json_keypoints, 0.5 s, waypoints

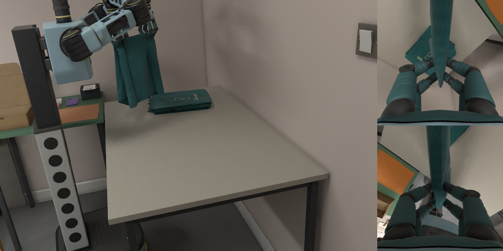R 284 119 401, 0 0 -100, 51 -86 0, 3, tips 19 -11 129, 19 8 129, -19 8 129, -19 -10 129. L 463 225 401, 0 0 -100, -51 86 0, 3, tips 18 10 129, 19 -9 128, -19 -9 129, -19 10 129. Base. Camera -5 -1591 643, 31 87 -38, 93 -36 -9
{"right": {"points": [284.3, 119.1, 521.3, 278.7, 129.1, 401.3, 290.1, 109.6, 401.3], "thumb": [19.0, -10.9, 129.0], "index": [18.6, 7.8, 128.7], "middle": [-18.6, 8.4, 129.1], "ring": [-18.6, -9.6, 129.1]}, "left": {"points": [463.1, 225.4, 521.2, 457.6, 234.9, 401.2, 469.1, 215.3, 401.2], "thumb": [18.0, 10.3, 128.7], "index": [18.6, -8.7, 128.2], "middle": [-18.6, -9.2, 128.7], "ring": [-18.6, 10.2, 128.9]}, "base": [0.0, 0.0, 0.000]}

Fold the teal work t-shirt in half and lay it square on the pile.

{"right": {"points": [283.4, 127.6, 521.4, 276.4, 134.9, 401.4, 289.8, 120.0, 401.4], "thumb": [18.9, 14.7, 113.3], "index": [18.6, -28.6, 99.9], "middle": [-18.6, -28.3, 100.2], "ring": [-18.6, 27.6, 100.3]}, "left": {"points": [437.6, 266.6, 521.3, 431.6, 274.2, 401.3, 444.9, 259.3, 401.4], "thumb": [18.7, -14.5, 112.9], "index": [18.6, 26.9, 100.4], "middle": [-18.6, 27.1, 100.8], "ring": [-18.6, -26.7, 100.0]}}
